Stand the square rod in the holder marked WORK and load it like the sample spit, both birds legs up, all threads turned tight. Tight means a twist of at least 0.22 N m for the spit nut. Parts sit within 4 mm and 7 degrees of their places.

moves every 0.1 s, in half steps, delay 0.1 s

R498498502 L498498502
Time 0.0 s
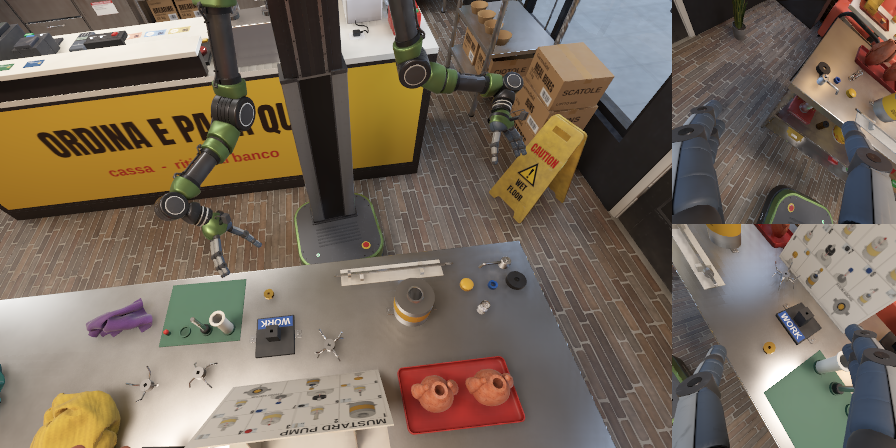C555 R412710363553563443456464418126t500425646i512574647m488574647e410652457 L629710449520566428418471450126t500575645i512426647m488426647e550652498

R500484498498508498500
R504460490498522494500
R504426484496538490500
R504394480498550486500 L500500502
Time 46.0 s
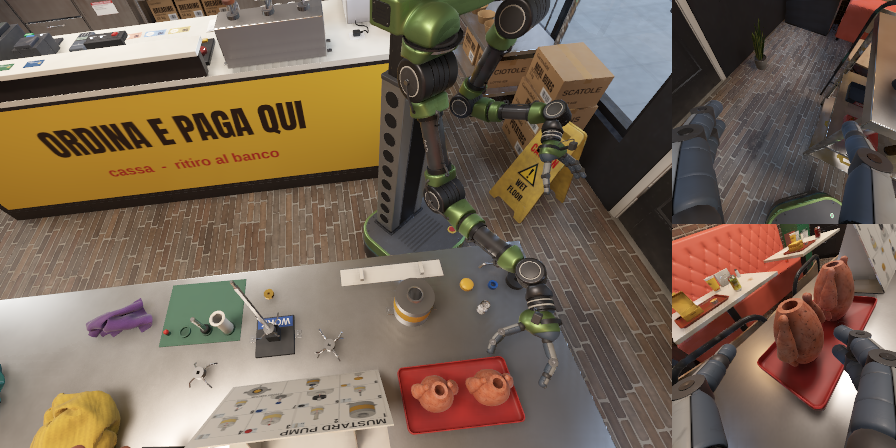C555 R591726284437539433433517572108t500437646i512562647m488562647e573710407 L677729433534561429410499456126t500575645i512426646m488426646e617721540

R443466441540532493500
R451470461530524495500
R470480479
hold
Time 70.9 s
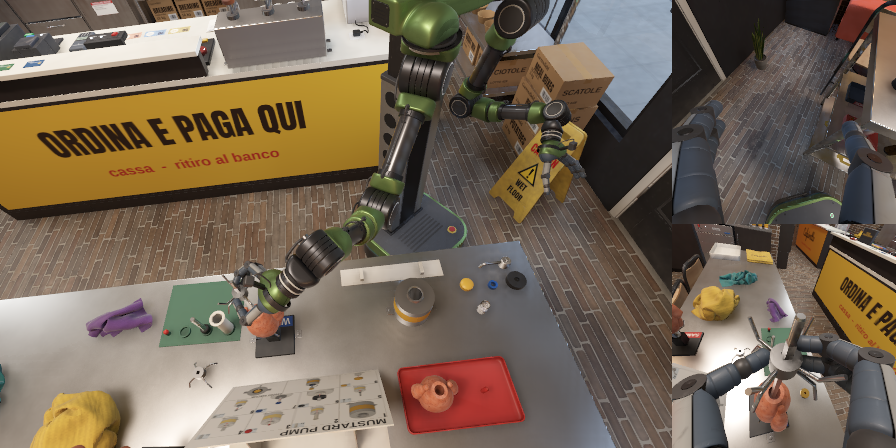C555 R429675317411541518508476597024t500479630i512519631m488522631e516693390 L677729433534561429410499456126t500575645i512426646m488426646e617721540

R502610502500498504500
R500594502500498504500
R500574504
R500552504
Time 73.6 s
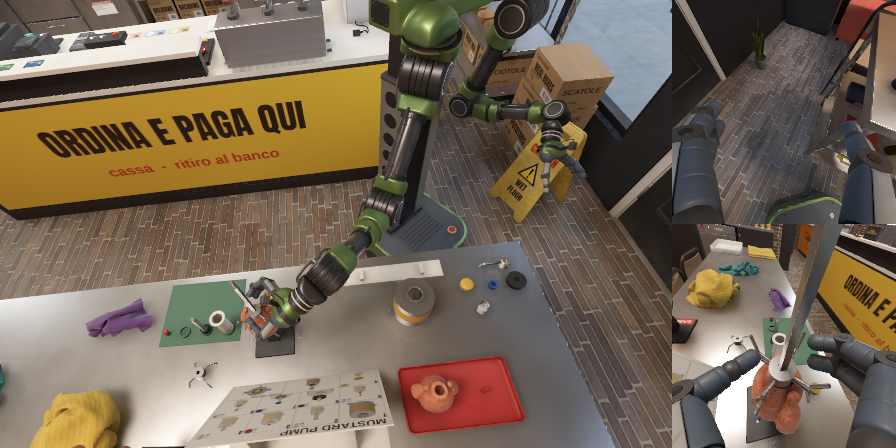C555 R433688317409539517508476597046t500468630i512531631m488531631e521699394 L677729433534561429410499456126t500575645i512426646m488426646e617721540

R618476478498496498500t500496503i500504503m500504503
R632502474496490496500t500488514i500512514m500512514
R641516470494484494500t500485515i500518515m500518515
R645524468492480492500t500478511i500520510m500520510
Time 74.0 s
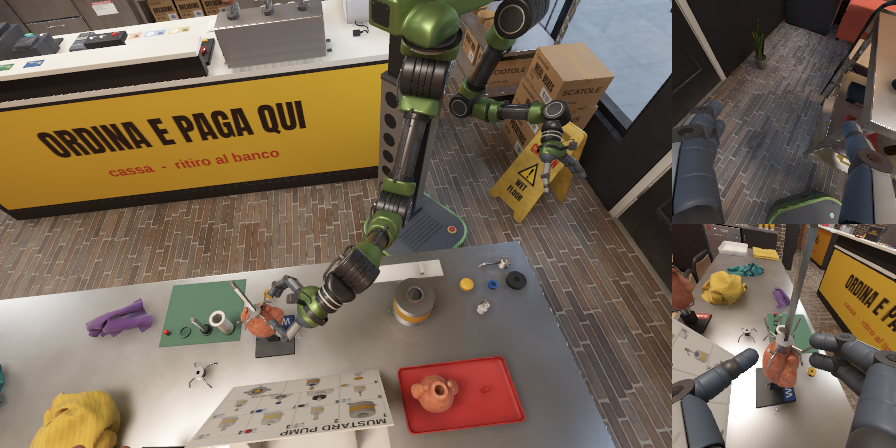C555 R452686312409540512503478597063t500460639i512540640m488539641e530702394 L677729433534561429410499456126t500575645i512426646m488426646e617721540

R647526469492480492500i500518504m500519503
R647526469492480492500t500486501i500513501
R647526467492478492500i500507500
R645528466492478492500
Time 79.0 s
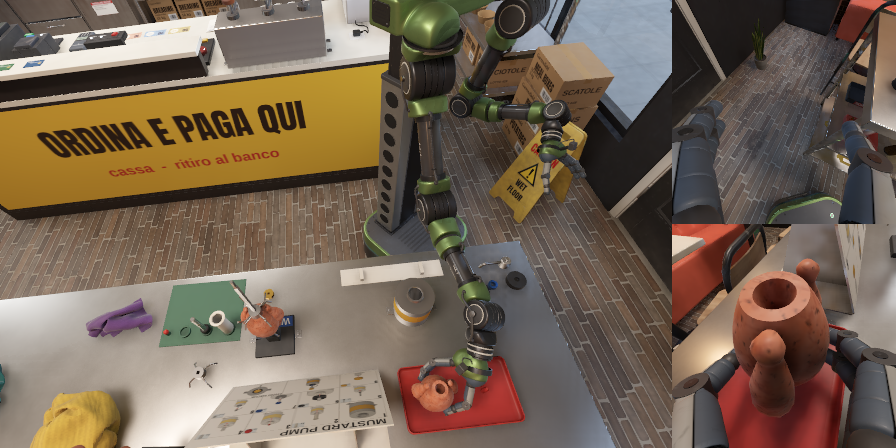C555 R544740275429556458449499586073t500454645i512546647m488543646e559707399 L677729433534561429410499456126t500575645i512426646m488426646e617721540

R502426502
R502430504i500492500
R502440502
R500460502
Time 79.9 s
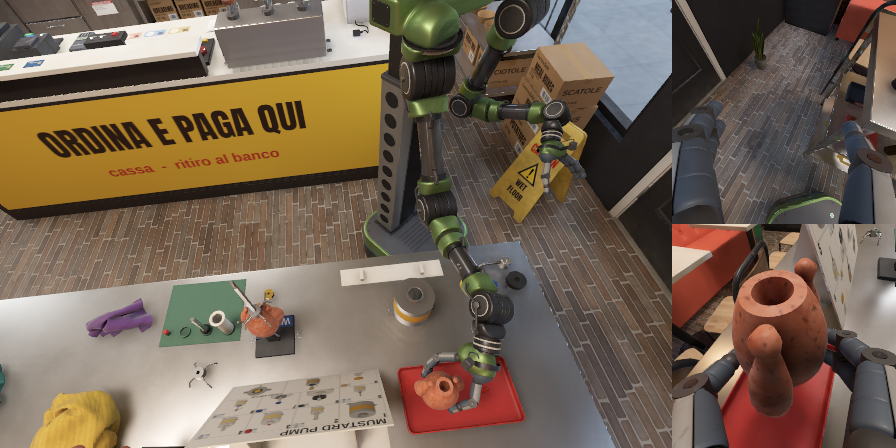C555 R544727275429556458449500586072t500454645i512545646m488542645e560707398 L677729433534561429410499456126t500575645i512426646m488426646e617721540

R482470522500502500500
R459444537
R433418555
R415400567500502500500
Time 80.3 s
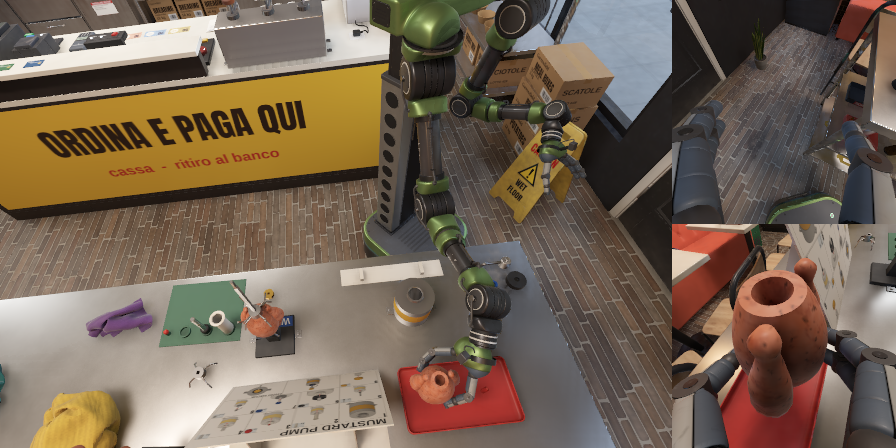C555 R539719279428556458450500586072t500454645i512545646m488542645e557709401 L677729433534561429410499456126t500575645i512426646m488426646e616721540

R403394570
R399392568500504500500
R395394564
R391394562
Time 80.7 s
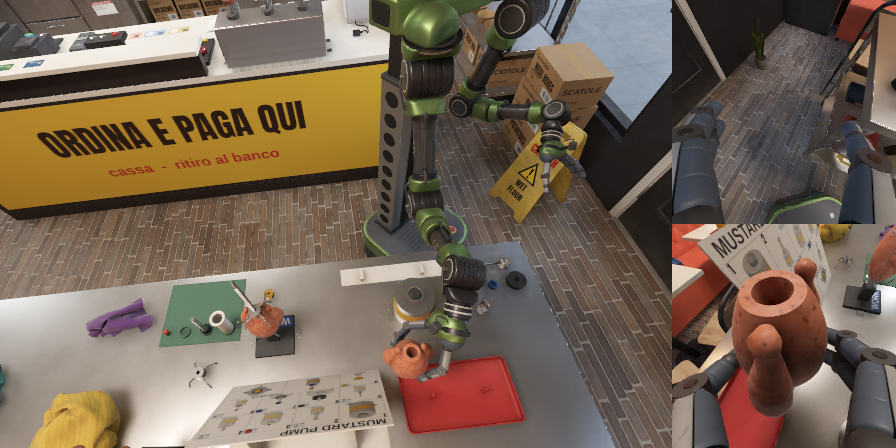C555 R522702291428557459451500587072t500454645i512545647m488542645e551712405 L677729433534561429410499456126t500575645i512426646m488426646e617721540

R389394560
R387396558
R385396558500504500500
R385398556
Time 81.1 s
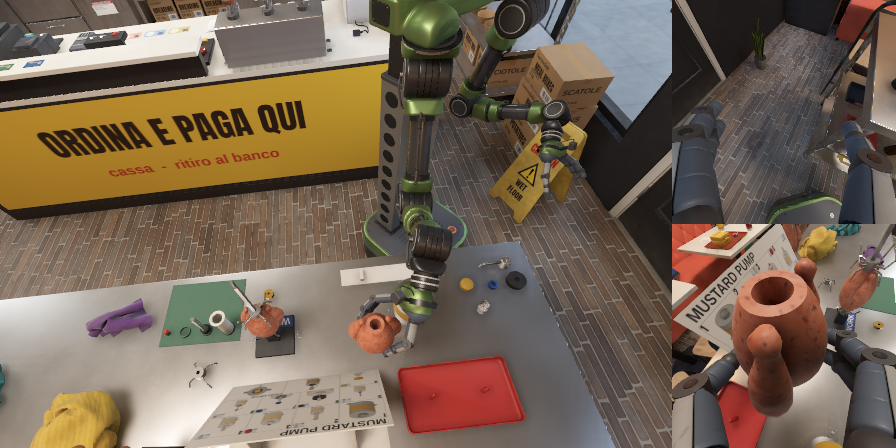C555 R502684301428557460451500587072t500454645i512545647m488542645e543710403 L677729433534561429410499456126t500575645i512426646m488426646e617721540

R385398556
R385398556
R385396558500502502500
R385398558
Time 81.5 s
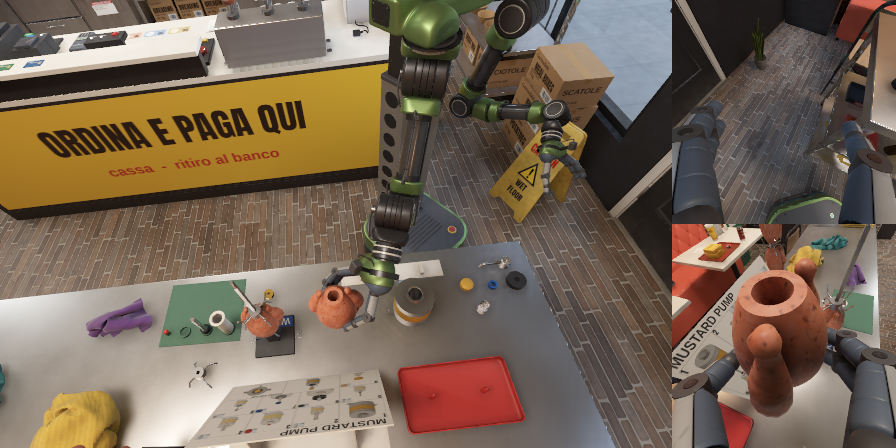C555 R482667310428557461452500588072t500454645i512545647m488542645e531704397 L677729433534561429410499456126t500575645i512426646m488426646e617721540

R387398558
R387398558
R387396558500502502500
R385402554
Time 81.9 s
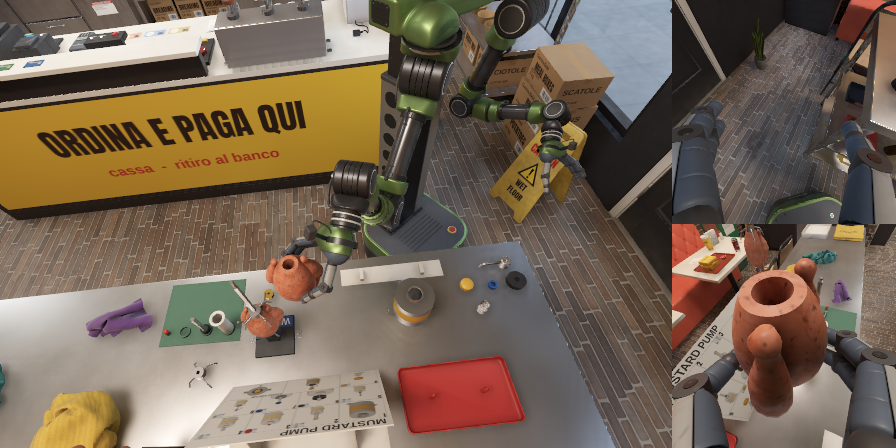C555 R462650320427556461453499588072t500454645i512545647m488542645e515695392 L677729433534561429410499456126t500575645i512426646m488426646e617721540

R381418532
R382440506
R388464480
R403486466
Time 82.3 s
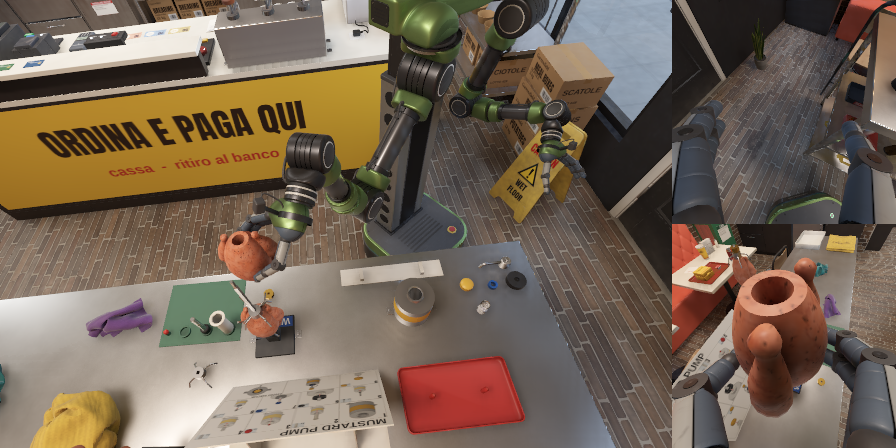C555 R439639322427556462453499588072t500454645i512545647m488542645e500683391 L677729433534561429410499456126t500575645i512426646m488426646e617721540

R434510471
R466530483
R488548496
R498566502
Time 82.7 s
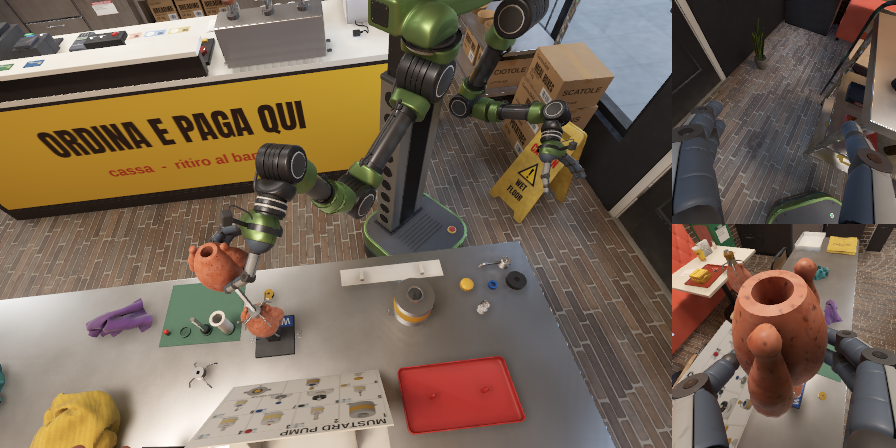C555 R432645318427556462453499588072t500454645i512545647m488542645e498682392 L677729433534561429410499456126t500575645i512426646m488426646e617721540

R502590502
R502612502
R502626502
R502628504
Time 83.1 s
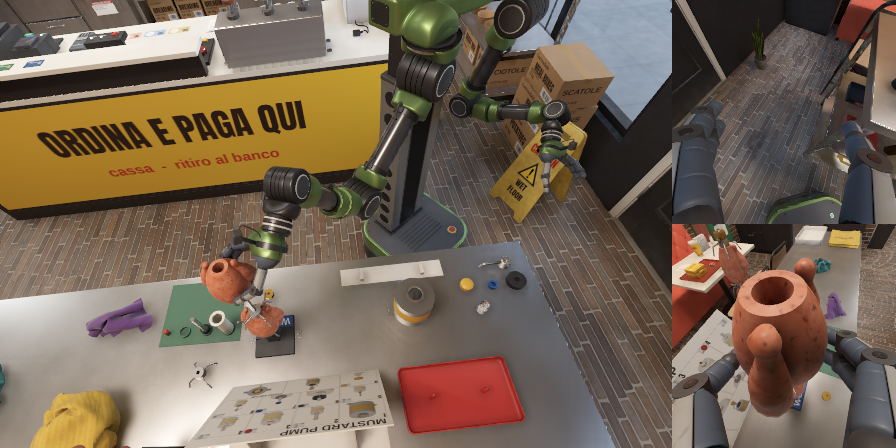C555 R432662318427556462453499588072t500454645i512545647m488542645e504694399 L677729433534561429410499456126t500575645i512426646m488426646e617721540

R502614506
R502596506
R502572504498500500500
R502550504
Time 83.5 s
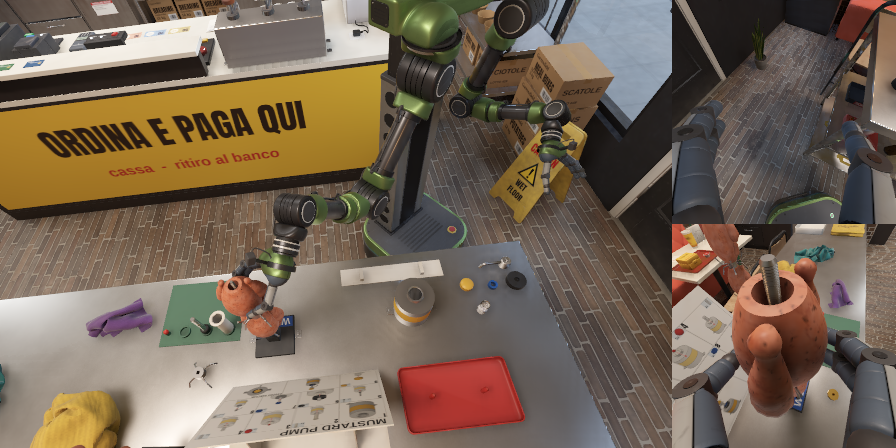C555 R432681318426556462453499588072t500454645i512545647m488542645e510702406 L677729433534561429410499456126t500575645i512426646m488426646e617721540

R502526504
hold
hold
hold
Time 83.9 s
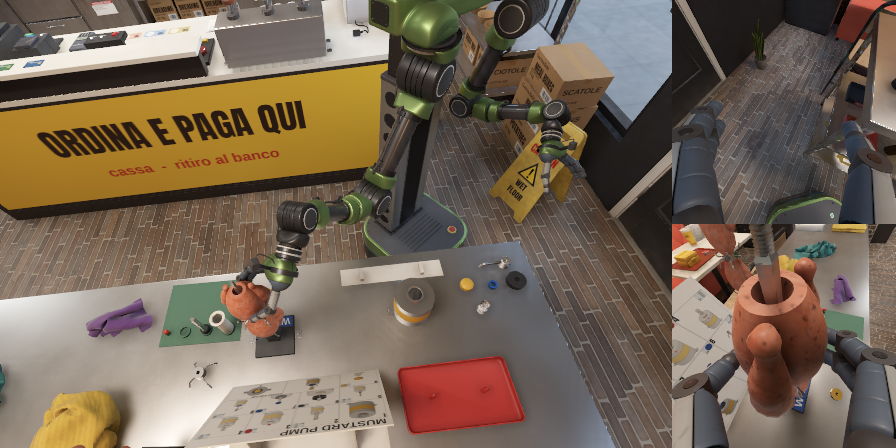C555 R432684318426556461453500588073t500454645i512545647m488542645e511704408 L677729433534561429410499456126t500575645i512426646m488426646e617721540

hold
R500500502t500505500i500496500m500496500
Rt500499500i500500501m500500501
Rt500498500i500502500m500502501
Rt500497500i500503500m500503501
Rt500497500i500504500m500503501
Rt500493500i500507500m500508501
Rt500488500i500512500m500514500
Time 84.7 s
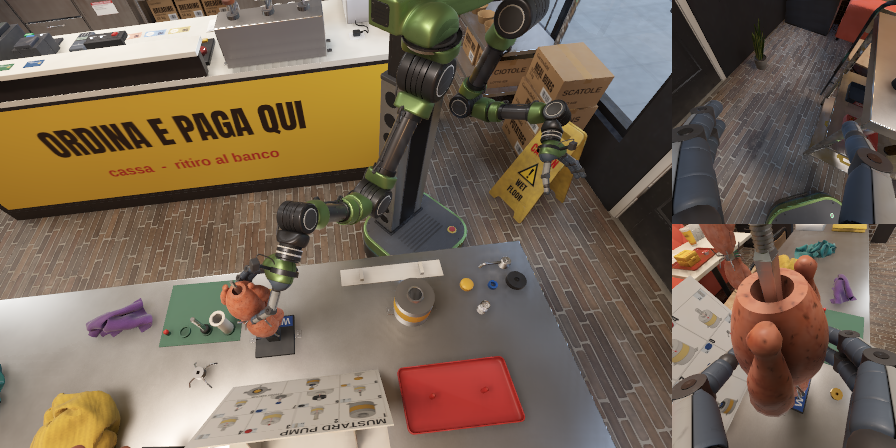C555 R432684318426556461453500588083t500449645i512550647m488547647e511704408 L677729433534561429410499456126t500575645i512426646m488426646e617721540

hold
Rt500494500
Rm500504500
Rm500502500
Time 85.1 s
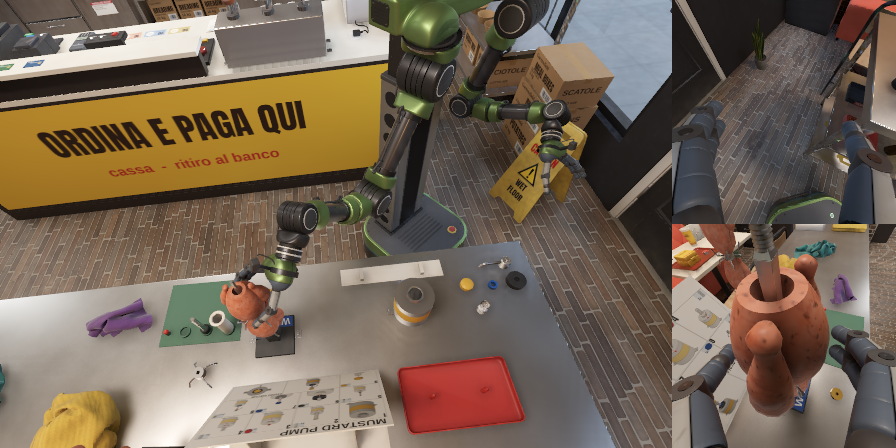C555 R432684318426556461453500588104t500439645i512560647m488560647e511704408 L677729433534561429410499456126t500575645i512426646m488426646e617721540

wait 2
R526478516
R553458531
R579438545
R591434552500498500500t500505500i500497500m500496500
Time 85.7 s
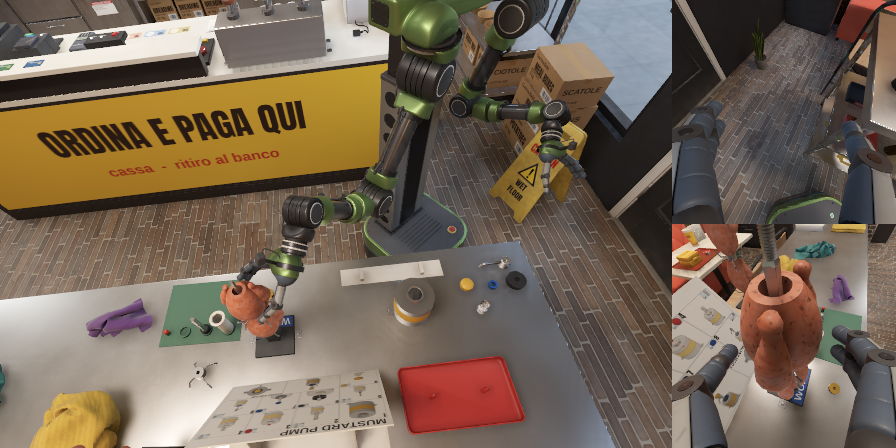C555 R441677323426556461453500588104t500439645i512560647m488560647e514705408 L677729433534561429410499456126t500575645i512426646m488426646e617721540

R607454548502490498500t500513500i500489500m500488500
R621484542502478498500i500489500m500488500
R635518534504466498500t500512498i500489500m500488500
R641542530506458498500t500512492i500489495m500488493
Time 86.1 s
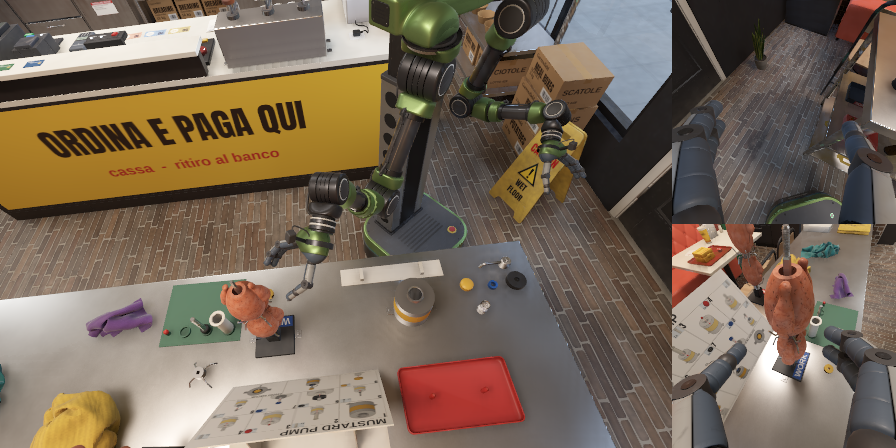C555 R463676329433557452441499581076t500454644i512547647m488546646e521710412 L677729433534561429410499456126t500575645i512426646m488426646e617721540

R644556528508452498500t500513487i500489491m500488489
R644564526510450496500t500512487i500487485m500488486
R644566524510448496500t500503500i500497499m500499500
R644566522510448496500t500510497i500492498m500493498
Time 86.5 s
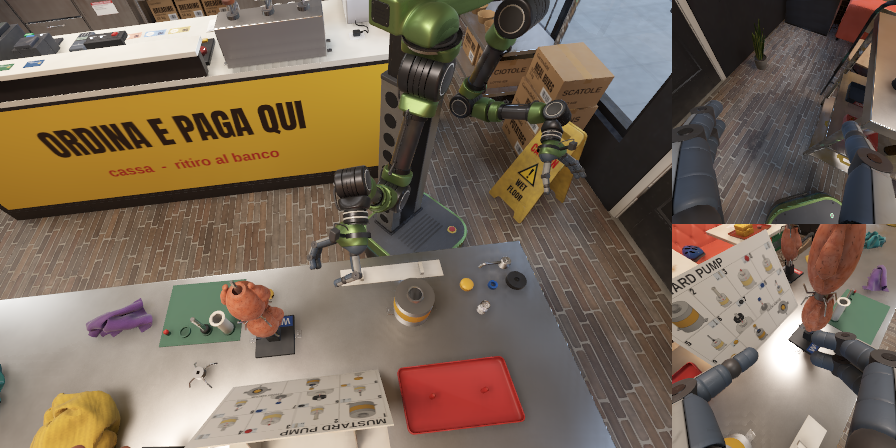C555 R488687333450560438421496561053t500466635i512535638m488535637e531717423 L677729433534561429410499456126t500575645i512426646m488426646e617721540

R644564522508448496500t500501498i500498497m500499498
R644562522508448496500t500508495i500493496m500493496
R646560521508448496500t500514493i500489496m500489496
R646558523508448496500t500498498i500501496m500501496
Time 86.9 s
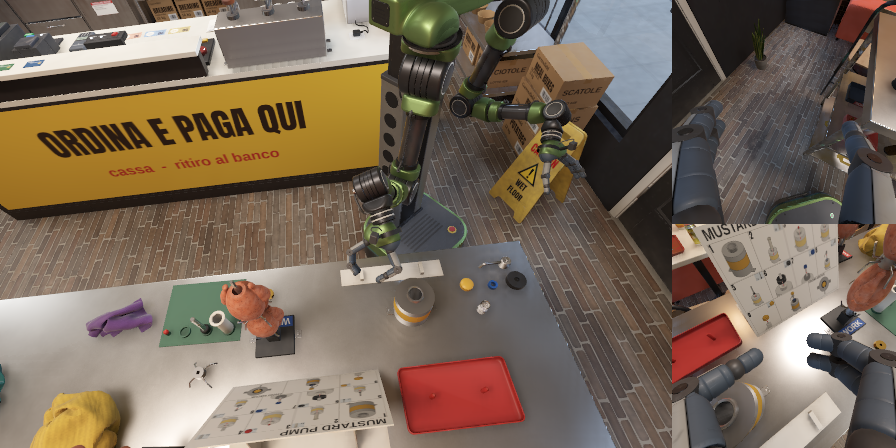C555 R513697335471564429406495534030t500478628i512525633m488525632e540722433 L677729433534561429410499456126t500575645i512426646m488426646e617721540

R648554523508450496500t500493500
R648550525508452496500i500506498m500506499
R650546527508454496500
R649544531508454496500
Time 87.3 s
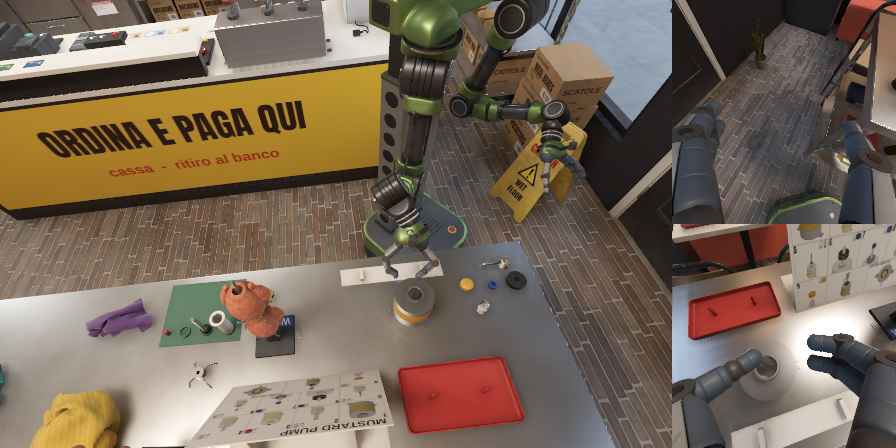C555 R536705338490567427401495510045t500469629i512531630m488531630e547723442 L677729433534561429410499456126t500575645i512426646m488426646e617721540

R649542535508456496500
R647538539508456498500
R647536545508458498500
R645532551506458500500
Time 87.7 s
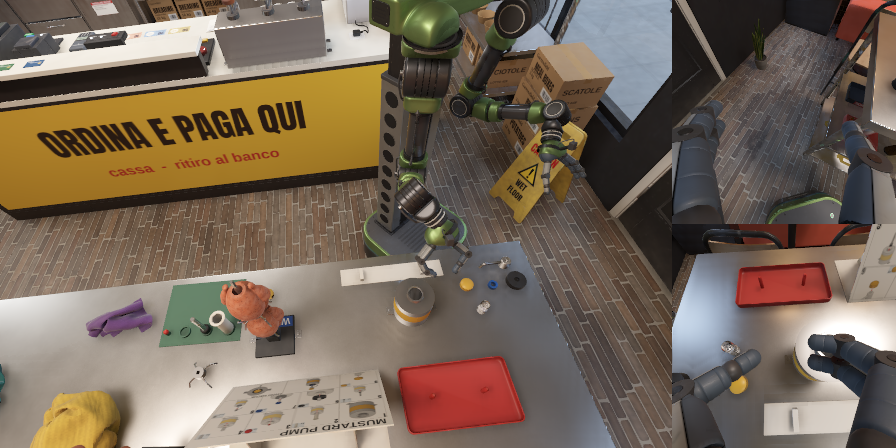C555 R563712344509571430401496484045t500468629i512531630m488531631e550724449 L677729433534561429410499456126t500575645i512426646m488426646e617721540

R643530558504460500500
R641528564504460500500
R639528570502460500500
R635526578502458498500
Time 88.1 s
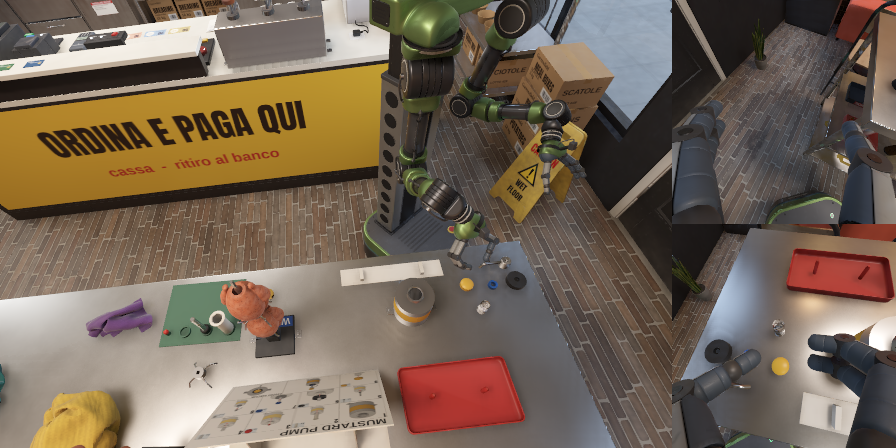C555 R591718356526573436409496458045t500468629i512531630m488531631e549724455 L677729433534561429410499456126t500575645i512426646m488426646e617721540

R631526586500458498500
R624526592498458496500
R618526600496458496500
R612526608494456492500
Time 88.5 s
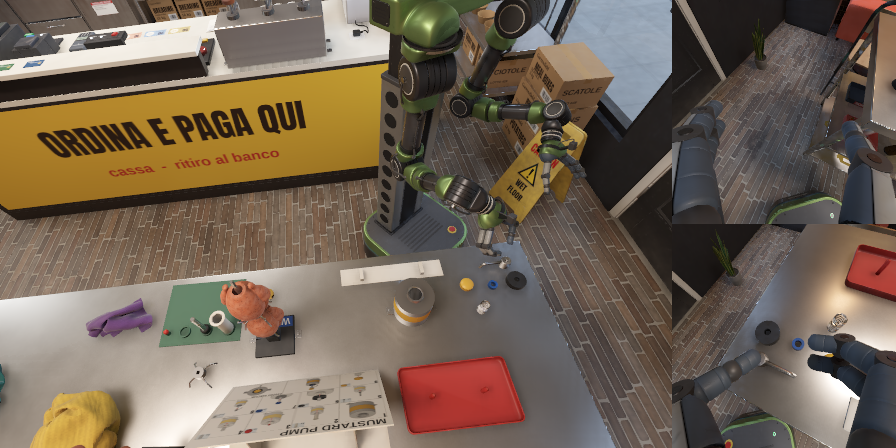C555 R613723372542571444422496438045t500468629i512531630m488531631e546723461 L677729433534561429410499456126t500575645i512426646m488426646e617721540

R602528616492456488500
R588530620492456484500
R566528607494462482500
R547524587494468482500
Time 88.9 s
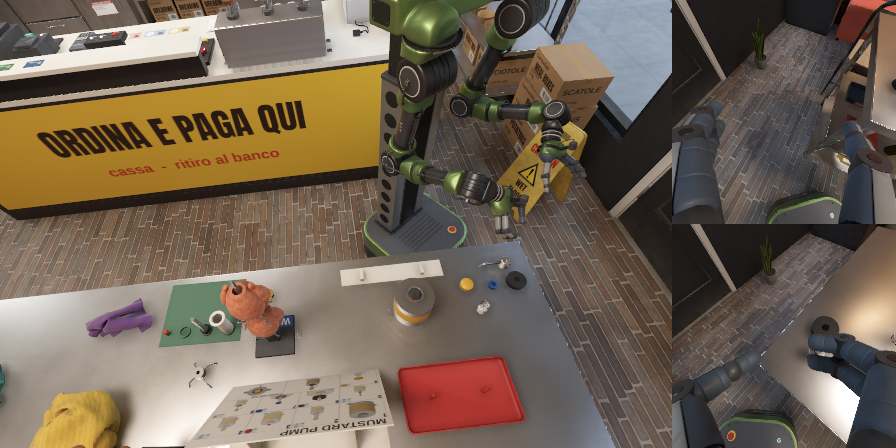C555 R628727389558566452437498422045t500468629i512531630m488531631e538721468 L677729433534561429410499456126t500575645i512426646m488426646e617721540

R525516554
R512508526498490494500
hold
hold
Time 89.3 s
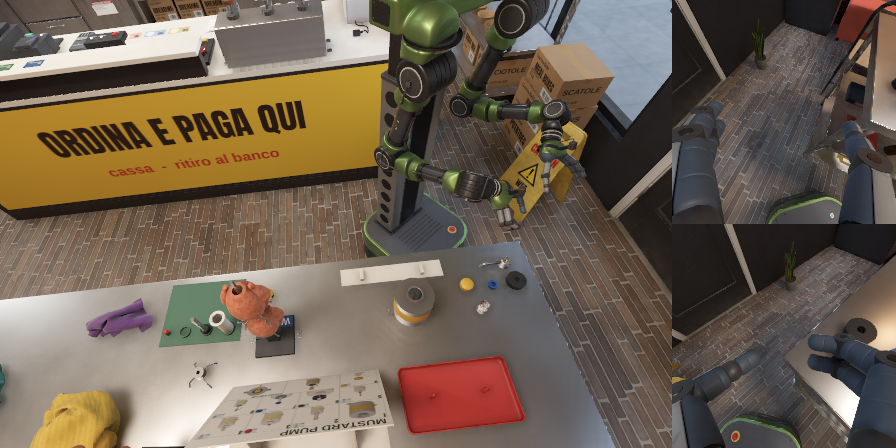C555 R631729396565562456444500417045t500468629i512531630m488531631e534720471 L677729433534561429410499456126t500575645i512426646m488426646e617721540

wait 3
R498500500
R498500498
hold
hold
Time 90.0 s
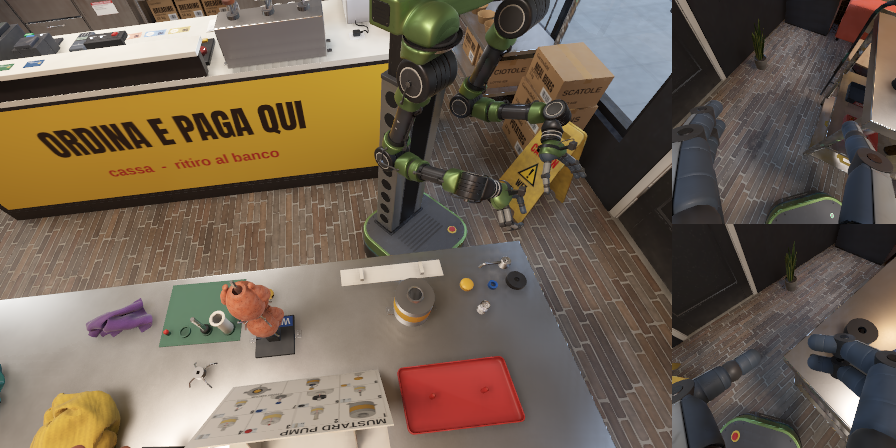C555 R631729396565562456444500417045t500468629i512531630m488531631e534720471 L677729433534561429410499456126t500575645i512426646m488426646e617721540

hold
hold
B499498500
B497495500
B494491500
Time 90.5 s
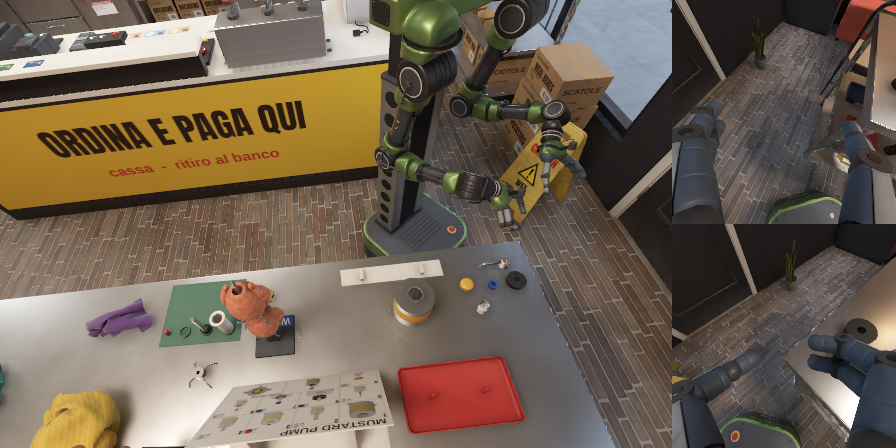C555 R630729396565562456444500417045t500468629i512531630m488531631e533720470 L676729433534561429410499456126t500575645i512426646m488426646e616721540

B491487500
B489483500
B487480500
B485476500
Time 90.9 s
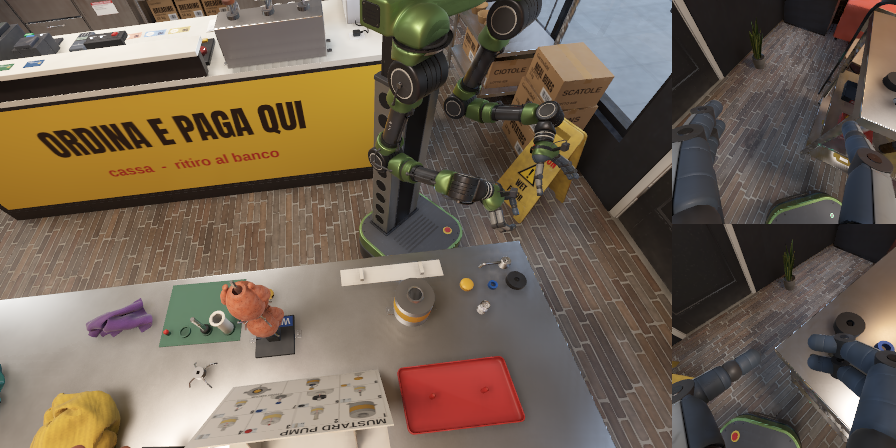C555 R622729395565562456444500417045t500468629i512531630m488531631e525720469 L668729432534561429410499456126t500575645i512426646m488426646e608721539

B482473500
B480469500
B478466500
B476463500
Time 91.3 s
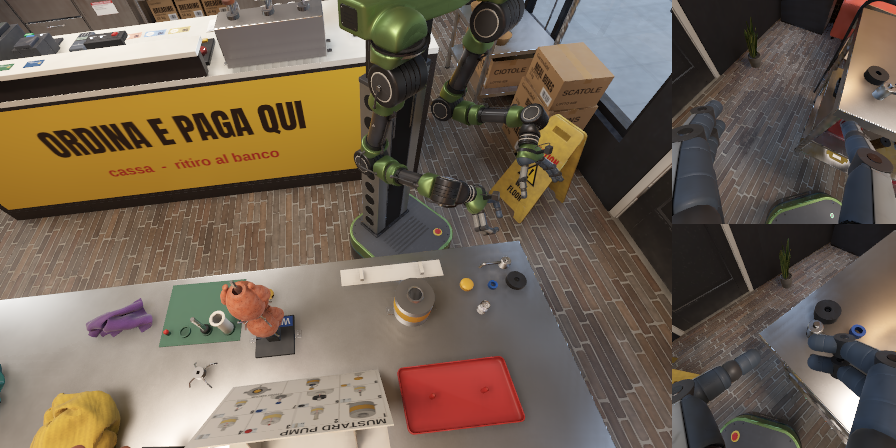C555 R605729392565562456444500417045t500468629i512531630m488531631e510720467 L650729430534561429410499456126t500575645i512426646m488426646e592721537

B474460500
B472457500
B470455500
B468452500
